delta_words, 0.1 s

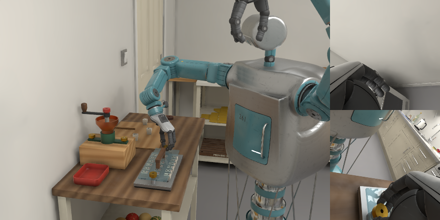R 11 562 1280, 0 100 1, 58 1 -81, 18, tips 14 30 124, 23 64 125, 5 62 125. L 195 65 778, 0 100 0, 88 0 47, 45, tips 15 -17 124, 21 -77 125, 4 -77 125. Base. Camera 1471, 0 30 95, 100 -1 0

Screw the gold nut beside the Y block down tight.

R right 1 away 2 cw 25 close 15t504528489i499486495m500487494 L right 0 open 1t500500500i500500500m500500500 B500500500
